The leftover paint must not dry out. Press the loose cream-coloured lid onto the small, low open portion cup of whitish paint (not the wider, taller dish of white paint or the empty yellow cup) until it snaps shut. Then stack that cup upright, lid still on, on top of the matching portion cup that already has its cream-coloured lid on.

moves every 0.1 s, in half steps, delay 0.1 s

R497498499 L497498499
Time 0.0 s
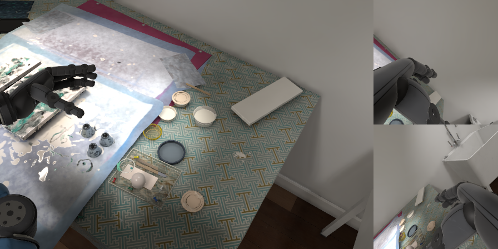C551 R499660262469526591595509530096t517487622i529606624m506607625r482607621e508707166 L455620366599515500500498400096t517513622i529394623m506393625r482393621e345657358

Lm500502500
Lm500519499r501511502
Lm500544486r504542495
Li500501500m500554464r505563468
Lm500540458r503550450
Lm500517470r501522458
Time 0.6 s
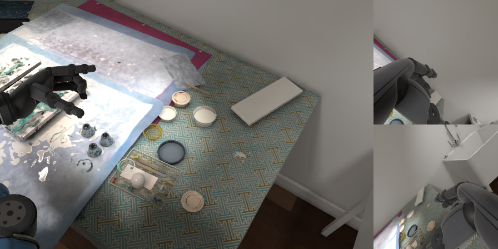C551 R499660262469526591595509530096t517487622i529606624m506607625r482607621e508707166 L455620366599515500500498400075t517513622i529395624m506447599r487450602e345657358

hold
Lm500501494r500501493
Li500501501m500500496r500499495
L504504503501502502500t500494502i499511502m500500497e511502517
L514516509502504504500t500489502i498516500e524510542
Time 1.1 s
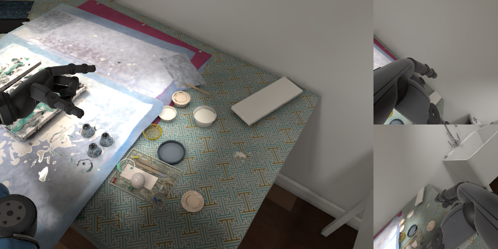C551 R499660262468526591595509530096t517487622i529606624m506607625r482607621e508707166 L455620366599515500500498400070t517513622i529396624m506456576r487460568e345657358

L525532519500506504500t500488501i499513498e535522560
L533542526501508506500t500489499i499510492e536526558
L543550532503510510500t500490494i500505493
L550558535502510513500t500488487i500504493
L554566535502512513500t500496493i500504493
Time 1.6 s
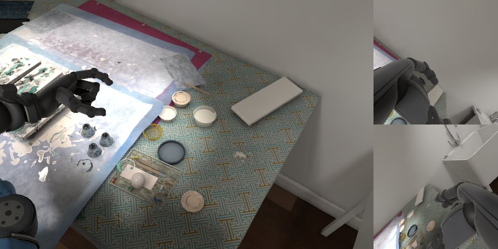C551 R499660262469526591595509530096t517487622i529606624m506607625r482607621e507707166 L464632373597522492492499400041t517494620i527416618m506456575r487460567e353663371

L555570533502514513500t500497493
L555572528503514514500t500499500i500502499r500500499
L554574522503512514500t500493499i499506500m500500497r500500497
L555576515503512514500t500499498i500500499m500500499r500501500
L556578508503514514500i500498499m500500501r500500501
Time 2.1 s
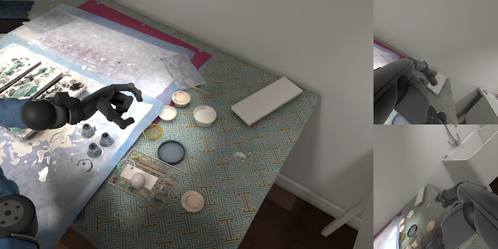C551 R499660262469526591595509530096t517487622i529606624m506607625r482607621e507707166 L481655381591536480478499402029t517485612i527423612m506456573r487460565e361667380

L554578499503514514500t500502498
L553578489504514516500m500500501
L549578482504514516500
L546580476503514514500
L543580474503516514500
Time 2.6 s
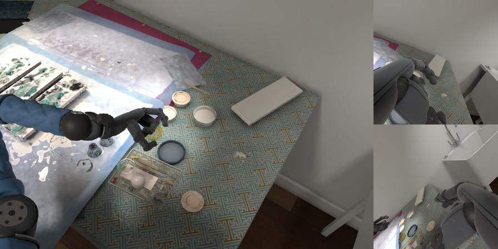C551 R499660262469526591595509530096t517487622i529606624m506607625r482607621e507707166 L496679378581550468465498406033t517487610i527420612m506456575r487460567e373667388

L540580473504516516500
L536580473504514516500
L533578472503514514500
L527570475502514513500
L522560477502512513500
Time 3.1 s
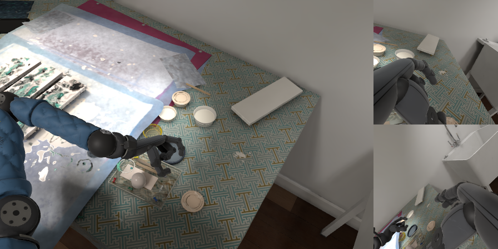C551 R499660262469526591595509530096t517487622i529606624m506607625r482607621e508707166 L505699371569560460453494412033t517487610i527420612m506456575r487460567e385671394

L519550479503510510500
L516542483502508508500
L512532487501506506500
L506522490501504506500
L503512492
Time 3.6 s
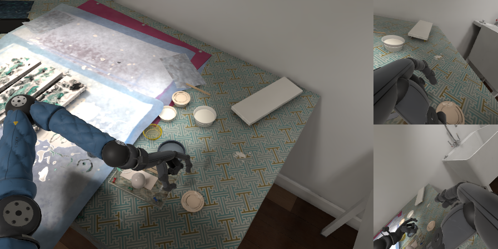C551 R499660262469526591595509530096t517487622i529606624m506607625r482607621e508707166 L510713367560567455447491416033t517487610i527420612m506456575r487460567e395677398

L500504496
hold
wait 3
L497494499
L497492499
hold
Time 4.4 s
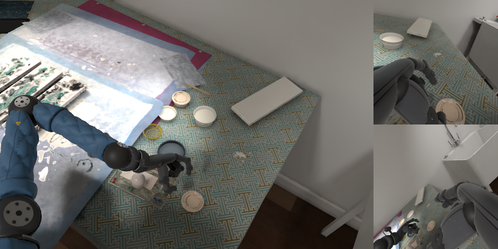C551 R499660262468526591595509530096t517487622i529606624m506607625r482607621e507707166 L510714366559567455447491416033t517487610i527420612m506456575r487460567e396677398

hold
hold
L506504490504500503500t500505507i500495507
L516514483506500508500i500497507
L525524478509500513500i500496505
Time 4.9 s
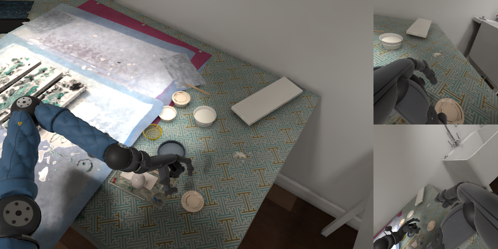C551 R499660262469526591595509530096t517487622i529606624m506607625r482607621e507707166 L511715365558569456447491416037t517490615i527416616m506456575r487460567e397678398

L529528474512500514500t500502502
L527530475513500512500
L523530479510500511500
L515530486506500508500
L508526489505500504500
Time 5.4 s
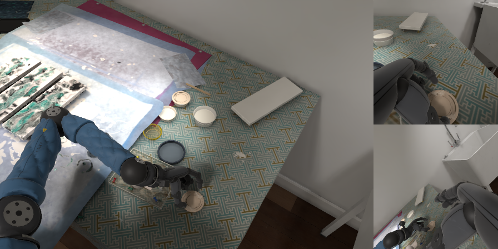C551 R499660262468526591595509530096t517487622i529606624m506607625r482607621e508707166 L518725359549579463447493415041t517493618i527414619m506456575r487460567e416690399

L502520495
L501512497
L499504498
hold
hold
hold
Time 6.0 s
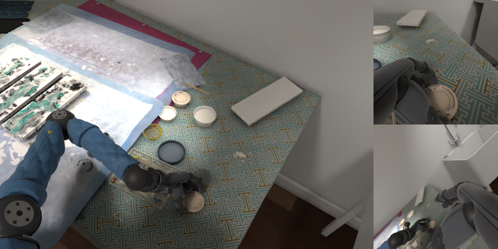C551 R499660262469526591595509530096t517487622i529606624m506607625r482607621e508707166 L519728359548580464448493415042t517493618i527414619m506456575r487460567e417692398

hold
L499500498
hold
Lt499500500
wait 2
Lt500494500i500507500m500500499r500500499
L497500499m500500498r500500498
Lm500500497r500500497
Lt500495500m500500497
Lt500495499i500505499r500500498
Lt500494499i500506499m500500498
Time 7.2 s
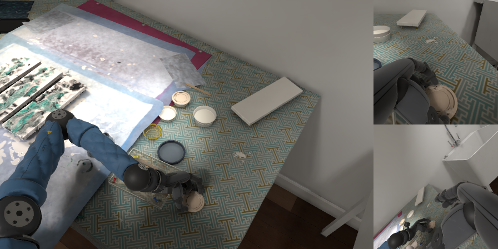C551 R499660262468526591595509530096t517487622i529606624m506607625r482607621e507707166 L519728359549580464447493415037t518490618i527418619m506456571r487460563e417692398

Lt500493499m500500498r500499498
Lt499493500i499507499m500500498
Lt499492500i499508499r500500498
Lt499491500i499509499m500500498r500500499
L499496498t499490499i499510498r500500499
L499486498t499489499i499511498r500499499
L497470499t500488499i499512498m500500499
L496452502t502487498i499513498m500500499r500500499e504482503
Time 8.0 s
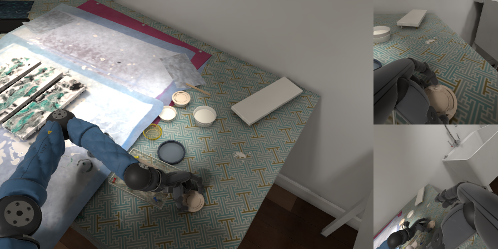C551 R499660262468526591595509530096t517487622i529606624m506607625r482607621e508707166 L519725359548580464448493415036t516490618i527418619m506456568r487458560e417691399

L493440513
L485430528500496500500t503485498i499514497m500500499r500500498
L474438549500492500500
L464458570500488500500t503483498i499516497m500500498
L460478584500486500500
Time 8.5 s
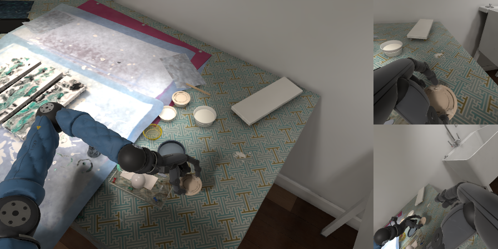C551 R499660262468526591595509530096t517487622i529606624m506607625r482607621e508707167 L514711370550580467453493412036t517490618i527418619m506456566r487458558e408683399

L455490588500486500500t503481497i499518496m500499498r500499499
L456496590500486500500
L456498590500486500500
L456498590500484500500
L453498589500484500500
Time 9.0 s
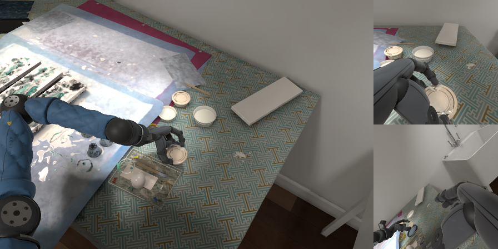C551 R499660262468526591595509530096t517487622i529606624m506607625r482607621e508707167 L503710392554580473463493407037t517490618i527418619m506455564r486457557e392675397

L455496588502486499500
L456496590502486499500e469488487
L456498590500484500500
L455500588500484500500
L456504585501486502500
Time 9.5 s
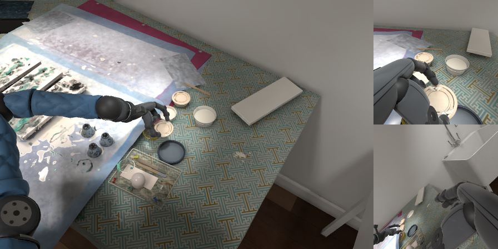C551 R499660262468526591595509530096t517487622i529606624m506607625r482607621e508707167 L490710420558579481479493403037t517490618i527418619m506455564r486457557e379668391

L459504582501486502500
L464504575500488500500
L468504566502488499500t504480496i498519496m500500499r500500499e501506502
L472504555502490499500
L475502544500492500500
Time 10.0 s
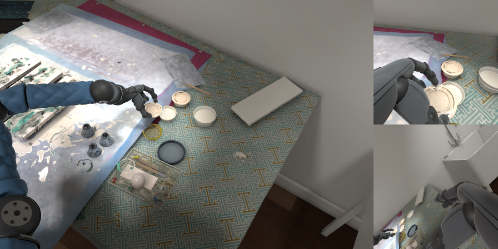C551 R499660262468526591595509530096t517487622i529606624m506607625r482607621e508707167 L481712440559580488489493401037t518489618i527418619m506455563r486457557e377667390

L480500535500494500500
L486500525501496502500
L492500515500496500500
L496498505
L497496499
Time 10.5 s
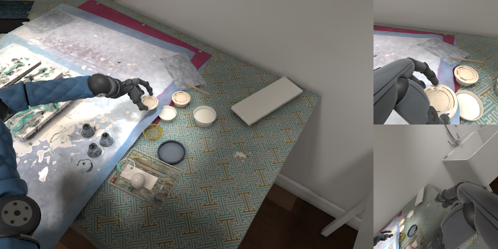C551 R499660262468526591595509530096t517487622i529606624m506607625r482607621e508707166 L477713447560580490493492401036t518489618i527417619m506455563r486457556e377667390

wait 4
L500496496
hold
hold
hold
L513498495501500502500
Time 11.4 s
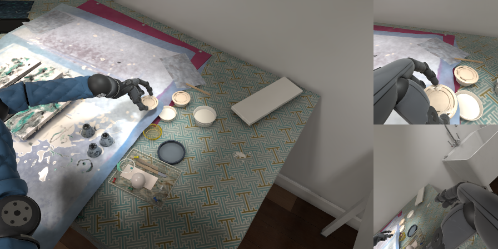C551 R499660262469526591595509530096t517487622i529606624m506607625r482607621e508707166 L477713447560580490493493400036t518489618i527417619m506455563r486457556e377667390

L532502493
L546506490501500502500
L553506489499500503500
L551510490500500504500
L546514490
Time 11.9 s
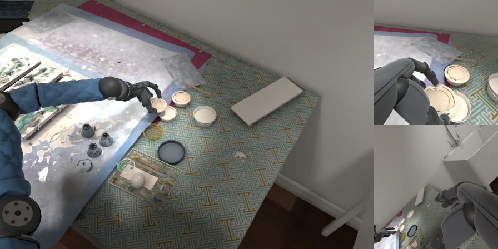C551 R499660262469526591595509530096t517487622i529606624m506607625r482607621e508707166 L487715445558581490493492401036t518489618i527417619m506455563r486457556e384670394

L531518491
L517522494
L507518496
L501512497
hold
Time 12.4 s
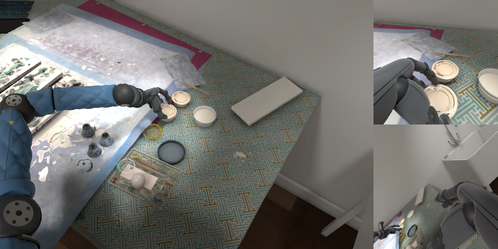C551 R499660262468526591595509530096t517487622i529606624m506607625r482607621e508707166 L495721444557582490493492401036t518489618i527417619m506455563r486457556e391675397

hold
hold
hold
hold
L497496499
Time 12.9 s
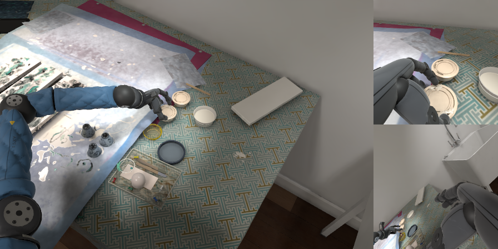C551 R499660262469526591595509530096t517487622i529606624m506607625r482607621e508707166 L495722444557582490493493401036t518489618i527417619m506455563r486457556e391675397

hold
hold
hold
hold
hold
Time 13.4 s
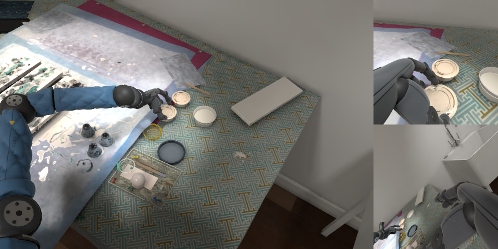C551 R499660262468526591595509530096t517487622i529606624m506607625r482607621e508707166 L495722444557582490493493401036t518489618i527417619m506455563r486457556e391674397

hold
hold
hold
hold
hold
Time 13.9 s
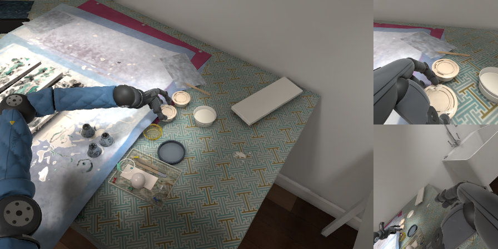C551 R499660262468526591595509530096t517487622i529606624m506607625r482607621e508707166 L495722444557582490493493401036t518489618i527417619m506455563r486457556e391674397

L499498498
L499502498
L499506498
L496510497
L496514497499500503500
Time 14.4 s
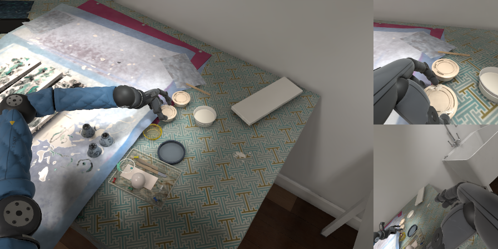C551 R499660262468526591595509530096t517487622i529606624m506607625r482607621e508707167 L495722444557581490493493400037t518489618i527417619m506455563r486457556e391675397

L498518496
L499518498
hold
L498518496
hold
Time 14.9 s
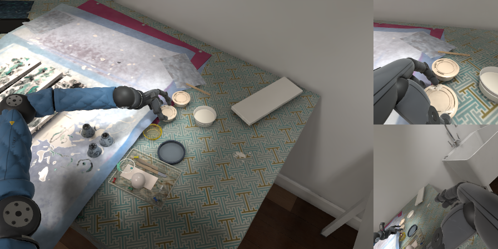C551 R499660262468526591595509530096t517487622i529606624m506607625r482607621e508707166 L495723444558581491493493400037t520490618i527418619m506455563r486457556e391675397

hold
hold
L499510498
L499504498
L498496496
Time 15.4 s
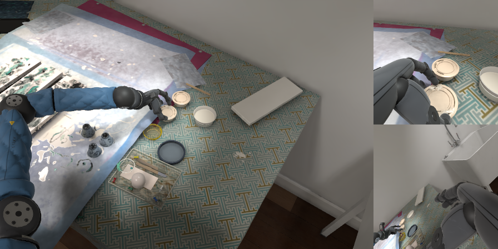C551 R499660262468526591595509530096t517487622i529606624m506607625r482607621e508707167 L495723444557582491493493400037t519490618i527418619m506455563r486457556e392675397

L498488496
L505482493
L512476489
L520474486
L524470485501500497500
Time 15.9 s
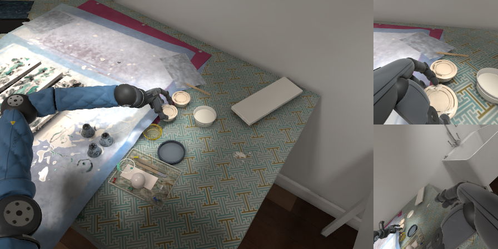C551 R499660262468526591595509530096t517487622i529606624m506607625r482607621e508707167 L496720443556582490494492401037t518489618i527418619m506455563r486457556e392675397

L521468489
L515468494500500496500
L508472503502500495500
L503478505
L501486502501500497500
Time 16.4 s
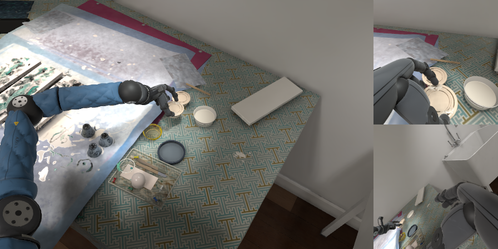C551 R499660262468526591595509530096t517487622i529606624m506607625r482607621e508707167 L501712442559580491493493400037t518489618i527418619m506455563r486457556e396677398

hold
hold
hold
hold
hold
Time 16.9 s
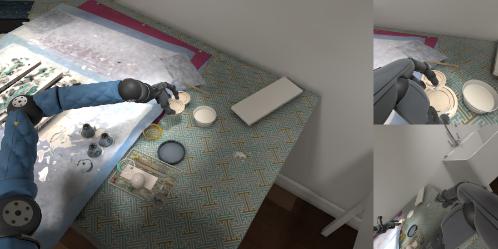C551 R499660262469526591595509530096t517487622i529606624m506607625r482607621e508707166 L502712442560580491493493400037t518489618i527418619m506455563r486457556e396677398

hold
hold
hold
hold
hold
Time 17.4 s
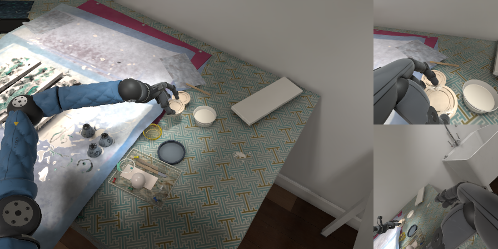C551 R499660262469526591595509530096t517487622i529606624m506607625r482607621e508707166 L502712442560580491493493400037t518489618i527418619m506455563r486457556e396677398

hold
hold
hold
hold
hold
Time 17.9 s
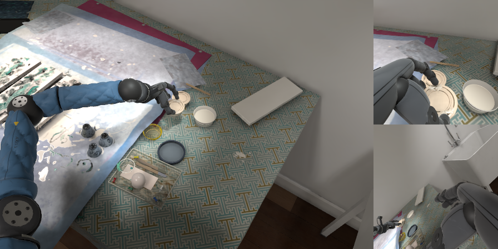C551 R499660262469526591595509530096t517487622i529606624m506607625r482607621e508707166 L502712442560580491493493400037t518489618i527418619m506455563r486457556e396677398

hold
hold
hold
hold
hold
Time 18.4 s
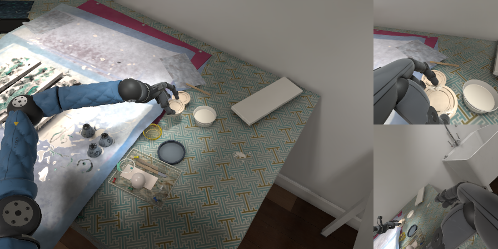C551 R499660262469526591595509530096t517487622i529606624m506607625r482607621e508707166 L502712442560580491493493400037t518489618i527418619m506455563r486457556e396677398

L503496514501500502500
L508496534
L515494551499500503500
L518492561499500503500
L518494561499500503500
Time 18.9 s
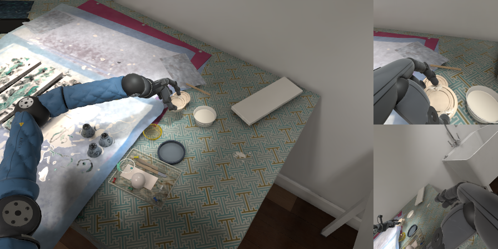C551 R499660262469526591595509530096t517487622i529606624m506607625r482607621e508707166 L504712449558581490493493400037t518489618i527418619m506455563r486457556e401680399

L515496555
L512504541501500502500
L507514528e538506501
L504516512e517504498
L499510503502498499500
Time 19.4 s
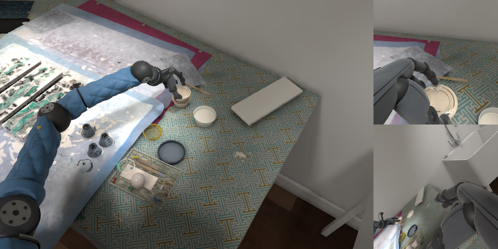C551 R499660262469526591595509530096t517487622i529606624m506607625r482607621e508707166 L508714463556582489493492401037t518489618i527418619m506455563r486457556e414685399

L497508499
hold
hold
L498498496t502485498i499515498
Lt501495500i500505500
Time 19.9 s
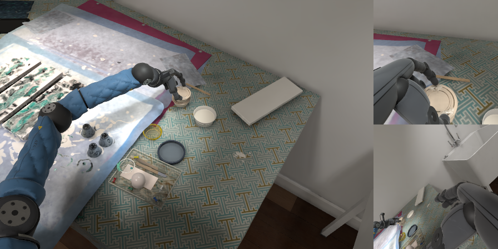C551 R499660262469526591595509530096t517487622i529606624m506607625r482607621e508707166 L508716464556582490494492401037t518489618i527418619m506455563r486457556e414685399

Lt500501501i500500501
Lt500500502i500499502
Lt500502504i500498503
hold
Li500497502
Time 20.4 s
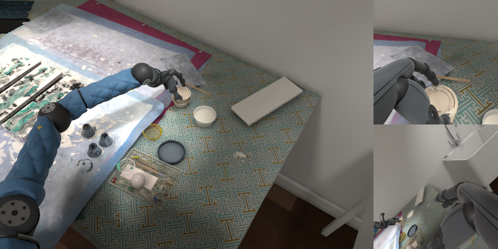C551 R499660262469526591595509530096t517487622i529606624m506607625r482607621e508707166 L508715464557582490494492400037t518489621i527418621m506455563r486457556e413685399

L501500497t499502500
Li500497501
L498498496t499503500i500498500
L496496497
L496494497
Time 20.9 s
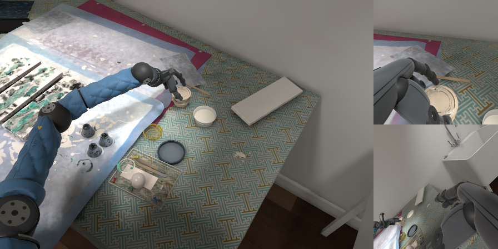C551 R499660262468526591595510530096t517487622i529606624m506607625r482607621e508707166 L507715464557582490494492401040t519491622i527414623m506455563r486457556e413685399

L495490498t499502500
L492478497i500501500
L490466498t499500499i500500501m500501502r500501502
L484452495499500498500t499501499i500499500m500501507r500501505
L473442491500500496500t499502499i500498500m500502507r500501505
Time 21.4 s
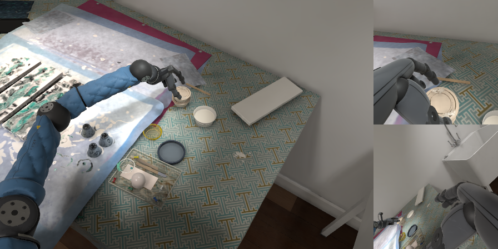C551 R499660262468526591595509530096t517487622i529606624m506607625r482607621e508707166 L506712464556582490494492401042t518493622i527414623m506455564r486458557e413684399

L455440483499500489500t500503500m500501507r500501506
L442446474498500483500m500500505r500501505
L438452471497500481500i500499500m500499504r500501504
L442460471498500483500
L451468475497500486500r500500501
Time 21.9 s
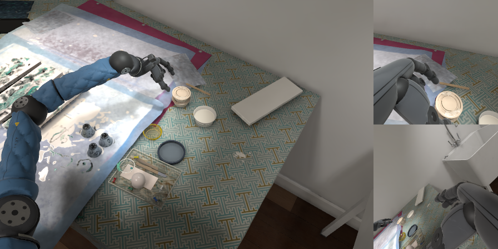C551 R498660262468526591595509530096t517487622i529606624m506607625r482607621e507707166 L493697458566574489493492401045t517495622i527412623m506456574r487460566e391674397

L460474478498502487500
L469478484499502489500e464494487
L477484489499500494500
L487490493
hold
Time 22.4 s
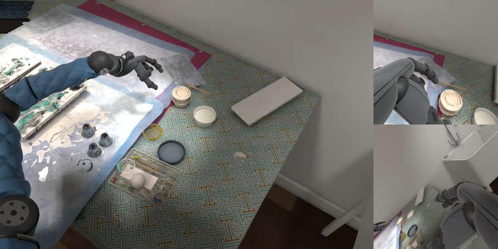C551 R499660262468526591595509530096t517487622i529606624m506607625r482607621e508707166 L485691454573567488492492401045t517495622i527412623m506456575r487460566e382671393

hold
L499496498
hold
hold
hold
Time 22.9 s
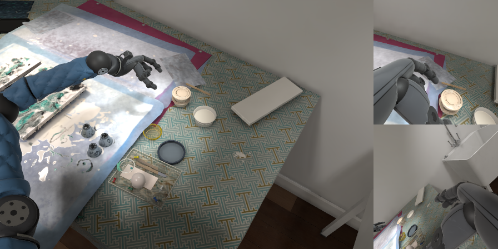C551 R499660262468526591595509530096t517487622i529606624m506607625r482607621e508707166 L485691454573567488492491401045t517495622i527412623m506456575r487460566e381671393

hold
hold
hold
hold
hold
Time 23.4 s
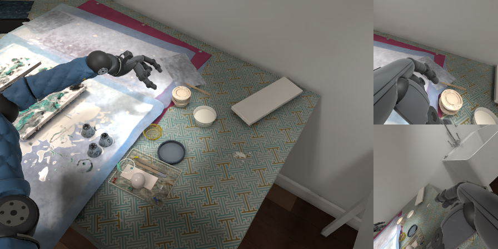C551 R499660262468526591595509530096t517487622i529606624m506607625r482607621e508707166 L485691454573568488492491401045t517495622i527412623m506456575r487460566e381671393

hold
hold
hold
hold
hold
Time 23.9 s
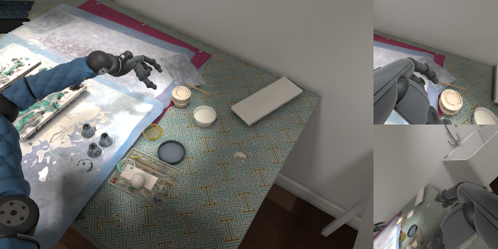C551 R499660262468526591595509530096t517487622i529606624m506607625r482607621e508707166 L485691454573568488492491401045t517495622i527412623m506456575r487460566e381671393

done
